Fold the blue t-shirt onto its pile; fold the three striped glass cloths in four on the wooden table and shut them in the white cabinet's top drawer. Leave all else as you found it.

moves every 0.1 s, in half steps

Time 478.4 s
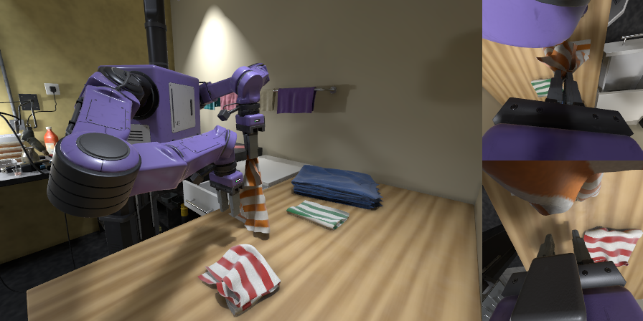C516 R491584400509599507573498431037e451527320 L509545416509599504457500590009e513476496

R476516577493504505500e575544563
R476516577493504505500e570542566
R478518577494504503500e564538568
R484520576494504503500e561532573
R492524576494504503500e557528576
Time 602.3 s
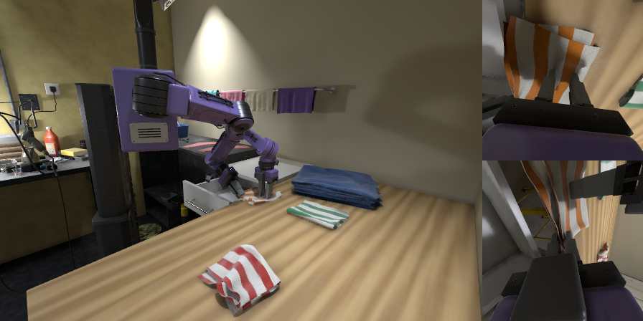C516 R501603472558561447543421456014e494515447 L527604472499600500570501428030e469520530

R489504509
hold
hold
hold
hold
R494502504500500500490
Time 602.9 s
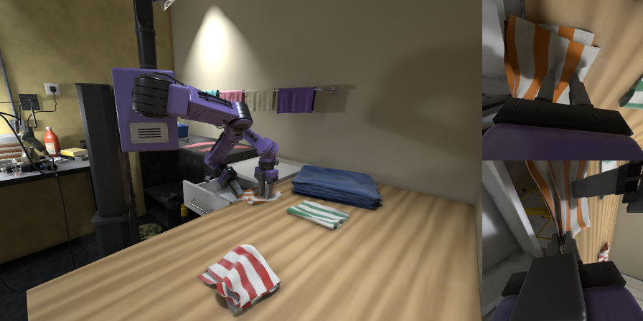C516 R500604473559561447543421456014e494516447 L527604472499600500570501428030e469520530

hold
hold
hold
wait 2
R496502501 L500486506499500497500
L501468509497500495500
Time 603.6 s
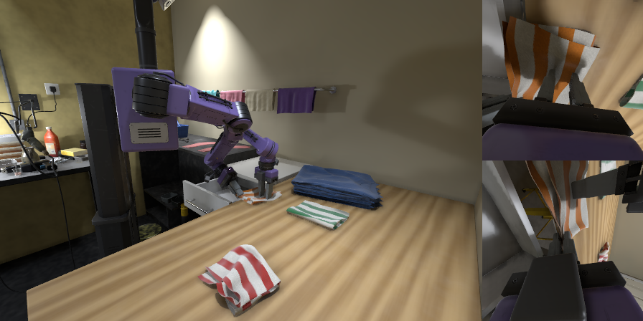C516 R500604473559561447542421456008e493516448 L527604472499600500570501428030e469520530

L505454510496500494500
R500500500 L503452509496502494500
L499466508e504494489
L498482506
hold
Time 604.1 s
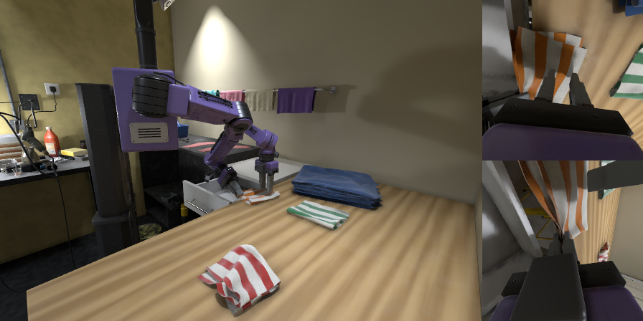C516 R500604473559561447543421456008e494515447 L529596473503600498569497428030e469516535

hold
hold
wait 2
L494500504
L494500506
hold
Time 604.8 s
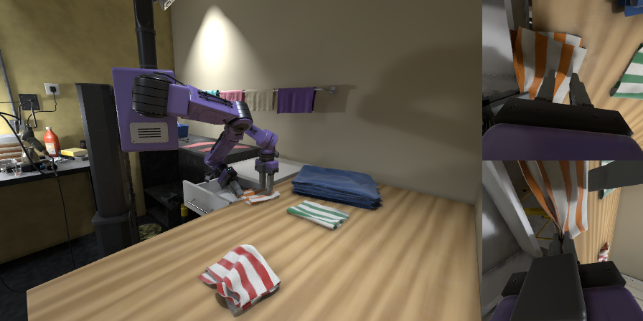C516 R500604473559561447542421456008e494515447 L529596473502600498569497428030e469516535

hold
hold
hold
L497496510493500496540
L494488519489500490540
L491480533478500482540
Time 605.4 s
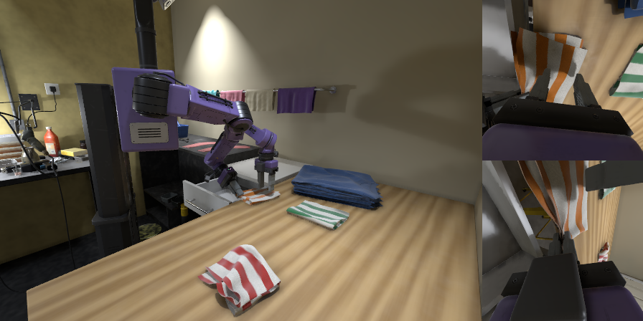C516 R500604472559561447543421455008e494515447 L529595474504600495569493428062e469515539

R499502502 L486474542473500479510
L486474550468500475500
R500502500 L484478549467500472500e451516587
L484484549467500472500e442526582
L482490549467502472500
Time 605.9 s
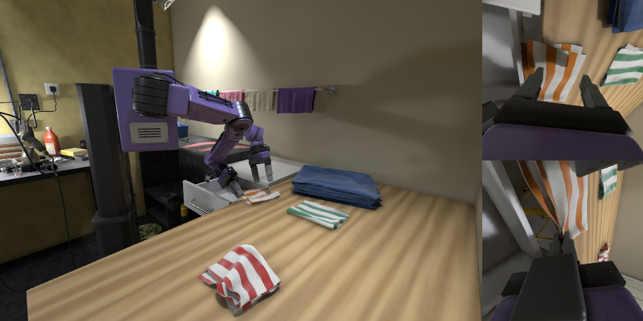C516 R501604472559561447543421456008e494515447 L526590483522594474565466432072e458516561

R500502500 L481496551467502472500
L479502552467502472500
R500502500 L479508552467500472500
L476512553467500472500
R498502499 L474518553467502472500e430534534
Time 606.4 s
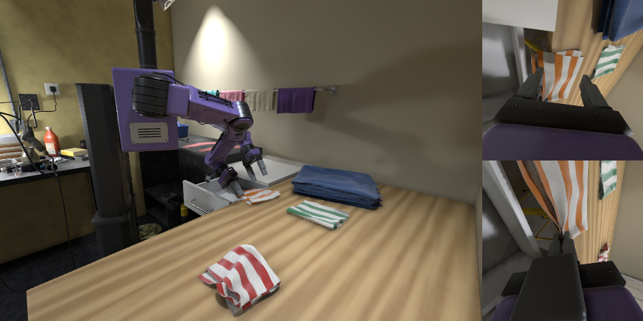C516 R501604472559561447543421456008e494515447 L523590494539579453555439443072e440521577

R498502499 L474522553469502473500e435532525
L477522545474502477500
R500502500 L482520536479500481500
L489514522
hold
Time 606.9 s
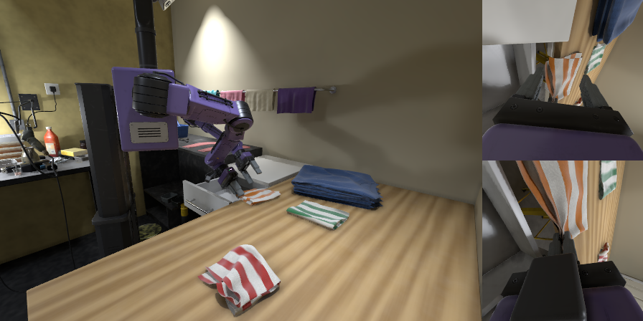C516 R501604472559561447543421456008e494515447 L519593502550563441544422455072e426526582

L498504506499500497500
L499502504
hold
hold
L501510498
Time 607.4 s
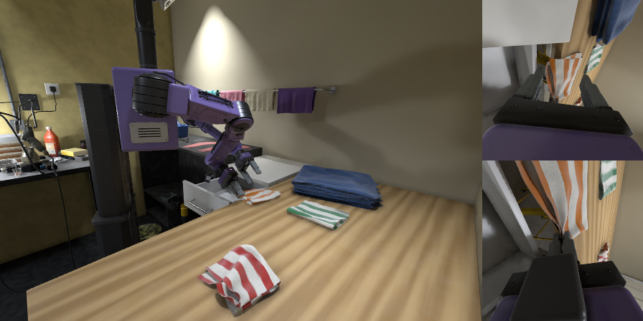C516 R501604472559561447542421456008e494515447 L519593503551562440543421456072e425526583

L505520491
L513532481
L519540473
L525542468
L528542467
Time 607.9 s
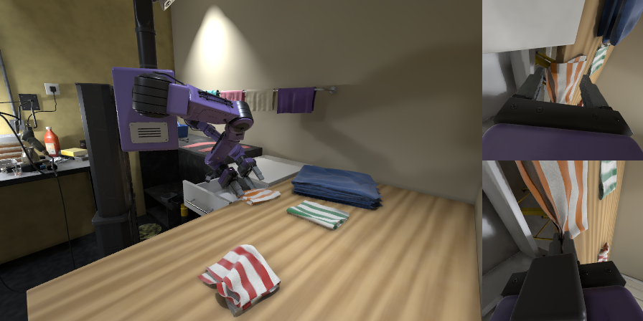C516 R501604472559561447543421456008e494515447 L522599498551562440543421456072e430530579

L526534473
L521526482
L513514492
L505508497e520514477
Le516510482
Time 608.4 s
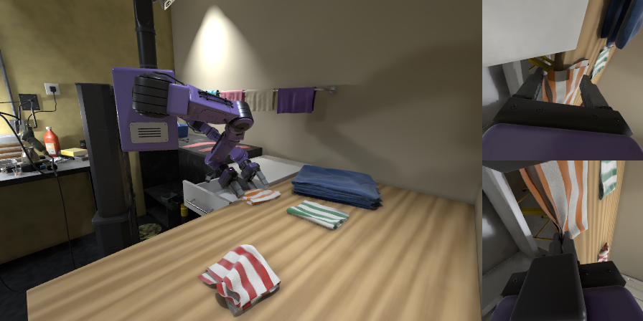C516 R501604472559561447543421456008e494515447 L526604494551562440543421456072e435533574

hold
hold
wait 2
L499502504
hold
hold
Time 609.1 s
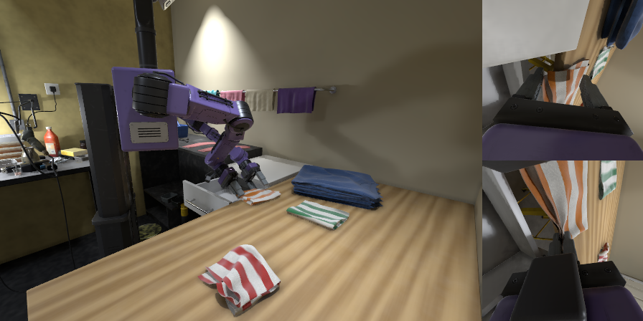C516 R501604472559561447543421456008e494515447 L526604494551562440543421456072e435534574

hold
L503506499
L506512496
L510518489
L513518485
L513504485
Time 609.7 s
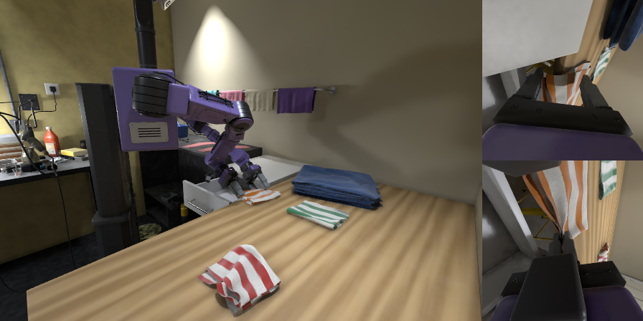C516 R501604472559561447543421456008e494515447 L528606492551561440543421456072e437535571

L509488492
L499474502
L491472510
L486476512
L488482511
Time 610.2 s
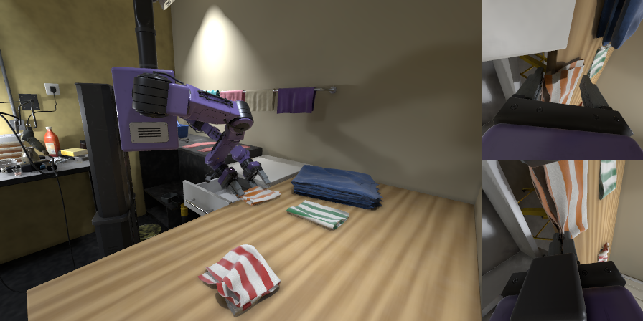C516 R501604472559561447542421456008e494515447 L528602492551562440543421456072e437532573

L492488506
hold
hold
hold
L491510510500500500460
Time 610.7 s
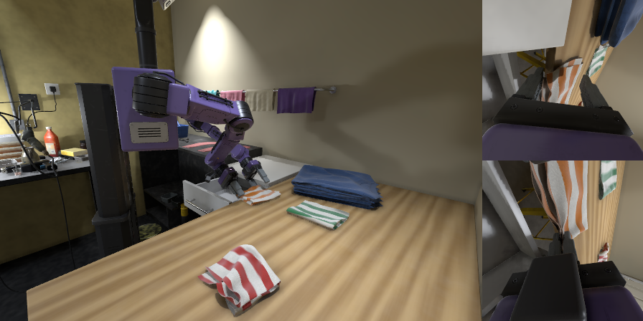C516 R501604472559561447543421456008e494515447 L528601492551562440543421456070e437531574

L484516516500500500460e503512490
L481520519500500500460
L484516516498500499469
L489512513
L492512510
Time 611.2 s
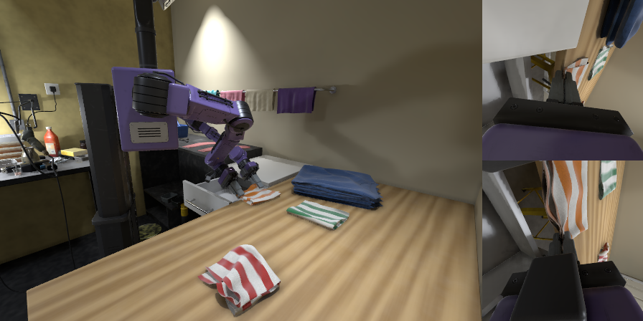C516 R501604472559561447542421456008e494515447 L525604495551561440543421456006e434533575

hold
hold
hold
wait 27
R498492499503500503500e526494466 L498492499505500504500
R501482498508500509500 L501482498508500509500
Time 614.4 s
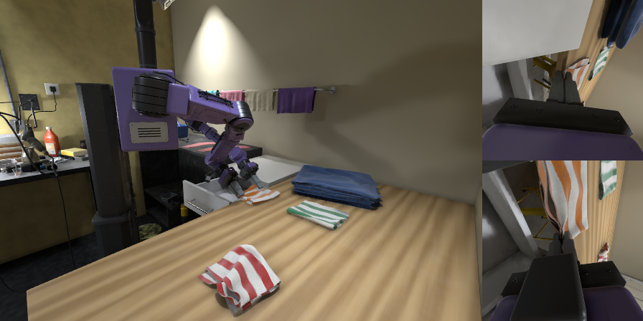C516 R501603472558562447543421455008e495515446 L524604495551562440543421456006e433533575

R503468497514498515500 L504464495515500513500
R506458494519498519500 L506456494519500519500
R506452494521498519500e557460409 L508448494522498522500
R506450494522500522500 L506450496524498523500
R506452494522500522500 L506452496524498523500
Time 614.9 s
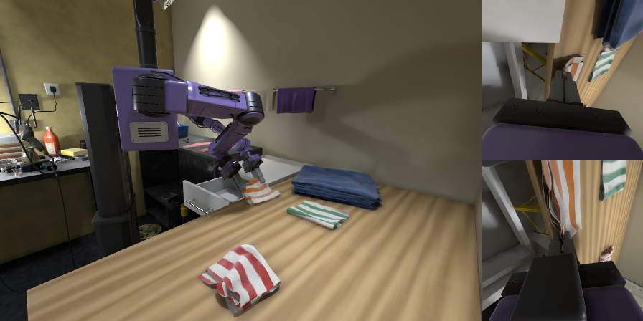C516 R502596470551574456552432447008e504507434 L526596494544573448552432448006e440524575

R506454494522500522500 L504454495524500523500
R506454496522498522500 L503454497524500525500e566458460
R503454497522498522500 L501454498524498525500e565458456
R502452501522496522500 L497452501522496524500e558458458
R501450503522494524500 L496450505522494524500e557452455
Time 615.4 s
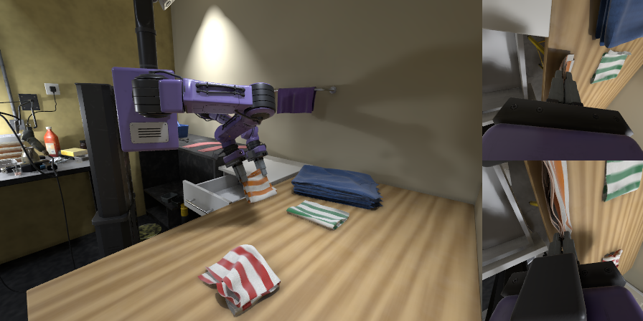C516 R504586469538587470562452438008e510501417 L527586493531587462562452438006e449514571

R501450504520492523500 L495450509522492524500e553452454
R502450507520492523500 L494450513522492524500
R502454507518488521500 L493454516520488521500
R503456509517486520500e499506411 L489456520518486521500
R504462514515480518500e497512425 L485462527515480518500
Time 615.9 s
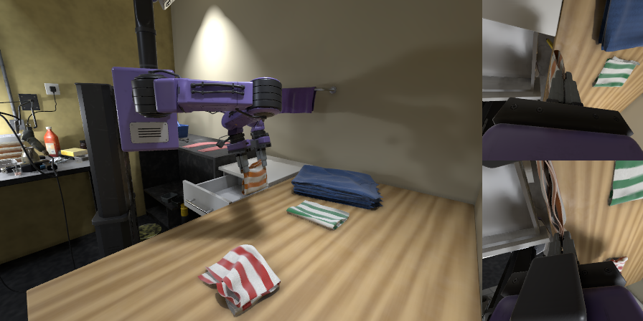C516 R505574470523596487574474438008e511499402 L527574495516596479574474438006e456504567

R505466518511478516500e496514434 L482466534513478517500
R505472518511478512500 L482474536510478514500
R503478518508482509500 L486478531507482511500
R500490513504490506500 L489490522
hold
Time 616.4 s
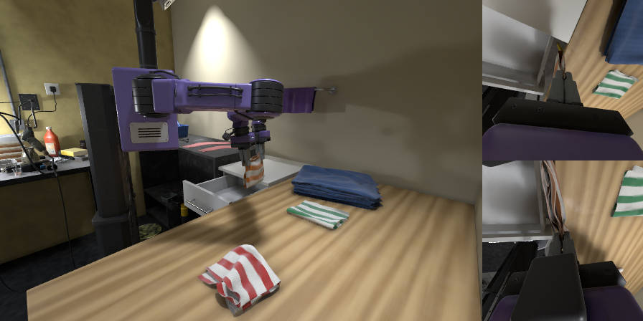C516 R506568473516599497584485447007e511500396 L524568501509599488584486447006e456497567

hold
hold
hold
hold
R495500503
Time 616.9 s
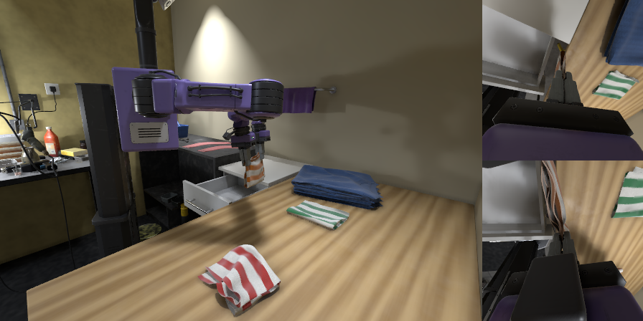C516 R507568473515599497584486447007e511500396 L524568501509599488584486447006e456497567

hold
hold
hold
hold
hold
